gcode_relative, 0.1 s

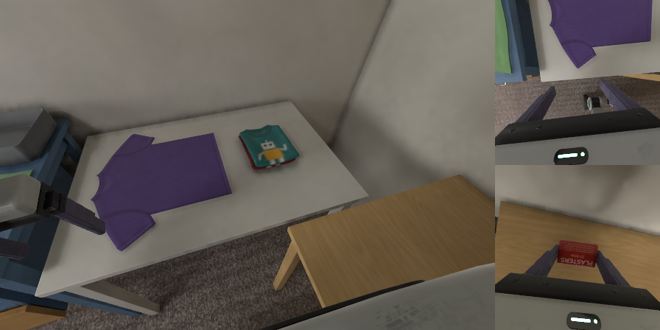R 137 -812 829, 3 -24 -97, -99 -11 0, 89. L 364 270 979, 17 2 -99, 11 -99 0, 112. Base. Head -14 49. Camera 146 -19 1335, 64 -16 -75, -25 -97 0

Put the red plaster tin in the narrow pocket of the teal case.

T1 G91 G1 X5.9 Y10.0 Z10.5 A0.1 B-0.2 C1.0 S79.5
